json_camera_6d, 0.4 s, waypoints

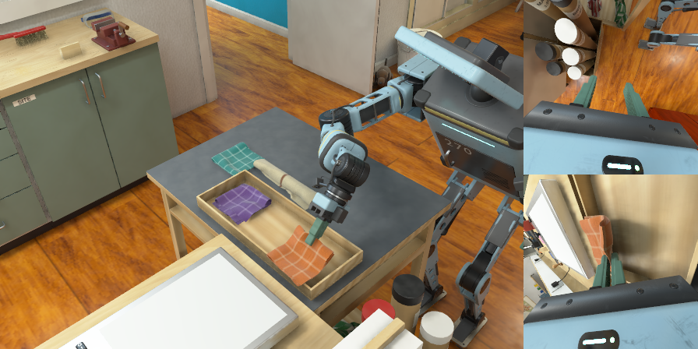R 129 170 1323, -47 87 12, 59 21 78, 5. L 622 149 1176, -5 69 72, 76 -44 47, 49. Base. Camera 1890, -6 -79 -62
{"right": {"position": [0.129, 0.170, 1.323], "rotation": [-0.652, -0.438, 0.619, 0.595, 0.211, 0.775], "gripper": 0.005}, "left": {"position": [0.622, 0.149, 1.176], "rotation": [-0.642, -0.572, 0.510, 0.765, -0.436, 0.474], "gripper": 0.049}, "base": [0.000, 0.000, 0.000]}

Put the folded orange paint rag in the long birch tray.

{"right": {"position": [0.148, 0.167, 1.342], "rotation": [-0.652, -0.436, 0.620, 0.661, 0.073, 0.747], "gripper": 0.005}, "left": {"position": [0.622, 0.149, 1.176], "rotation": [-0.642, -0.572, 0.510, 0.765, -0.436, 0.474], "gripper": 0.049}, "base": [0.000, 0.000, 0.000]}
